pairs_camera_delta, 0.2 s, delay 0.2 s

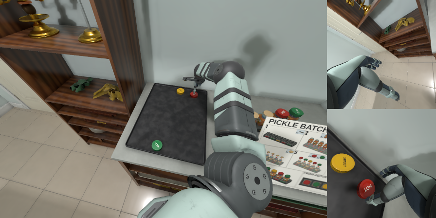R 225 -146 883, 0 67 75, 34 -70 63, 69, tips 13 -2 105, 20 80 105, 5 80 105, -8 34 55. L -382 185 262, 0 66 75, 62 59 -51, 81, tips 13 10 103, 18 -89 104, 3 -89 105, -11 -90 102. Base. Head -39 49. Camera 641, 0 -66 -75

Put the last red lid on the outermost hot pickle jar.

R: position x=+3 y=+32 z=+33 rotation rx=+0.1 ry=+0.0 rz=+0.1 grip=+1 thumb thumb_x=+0 thumb_y=-1 thumb_z=+0 middle middle_x=+0 middle_y=+0 middle_z=+0 ring ring_x=+0 ring_y=+0 ring_z=+0 | L: position x=+0 y=-1 z=+1 | base forward=+0 left=+0 turn_left=+0.0 | head pan=+0.1 tilt=+0.0
